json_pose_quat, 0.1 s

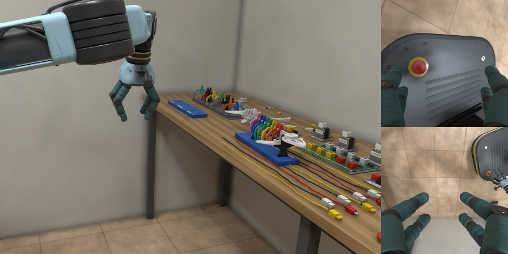R 491 -202 941, 6 17 -98, -94 34 0, 44, tips 19 -30 131, 19 30 131, -19 30 131, -19 -30 131. L 126 107 345, 20 -49 -85, -5 -87 49, 112, tips 19 66 131, 19 -66 131, -19 -66 131, -19 66 131. Base. Camera -70 -942 1173, 69 67 -27, 70 -71 5
{"right": {"position": [0.491, -0.202, 0.941], "rotation": [0.072, -0.571, 0.816, 0.053], "gripper": 0.044, "thumb": [0.019, -0.030, 0.131], "index": [0.019, 0.030, 0.131], "middle": [-0.019, 0.030, 0.131], "ring": [-0.019, -0.030, 0.131]}, "left": {"position": [0.126, 0.107, 0.345], "rotation": [0.257, 0.961, 0.000, 0.102], "gripper": 0.112, "thumb": [0.019, 0.066, 0.131], "index": [0.019, -0.066, 0.131], "middle": [-0.019, -0.066, 0.131], "ring": [-0.019, 0.066, 0.131]}, "base": [0.000, 0.000, 0.000]}

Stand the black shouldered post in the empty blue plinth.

{"right": {"position": [0.492, -0.203, 0.940], "rotation": [0.071, -0.571, 0.816, 0.053], "index": [0.019, 0.031, 0.131], "middle": [-0.019, 0.031, 0.131], "ring": [-0.019, -0.031, 0.131]}, "left": {"rotation": [0.257, 0.961, 0.000, 0.101]}, "base": [0.021, 0.011, -0.002]}
